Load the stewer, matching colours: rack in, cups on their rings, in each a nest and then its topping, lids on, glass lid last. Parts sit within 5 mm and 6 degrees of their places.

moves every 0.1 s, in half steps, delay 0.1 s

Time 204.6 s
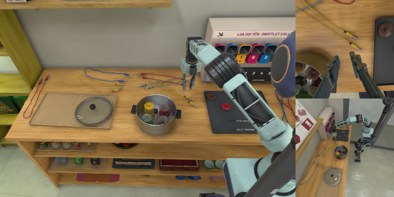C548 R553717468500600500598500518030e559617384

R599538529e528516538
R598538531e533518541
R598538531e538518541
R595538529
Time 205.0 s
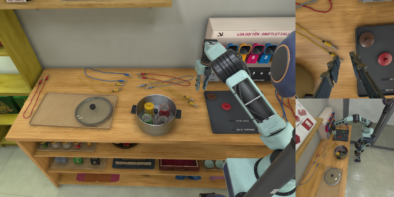C548 R574725475500600499598500518030e565620393

R587534528
R565524521
R545518513
R521508506
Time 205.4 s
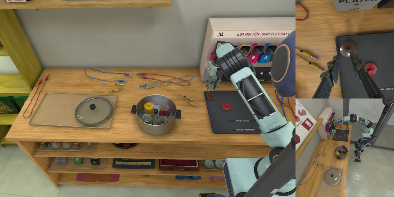C548 R591731480500600499598500518030e574624402

hold
hold
hold
R500522500501500498504
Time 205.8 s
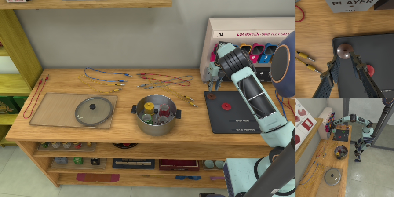C548 R592732481500600500598500518030e575625403

R501544498
R501554498
R501548498e495528511
R501536498
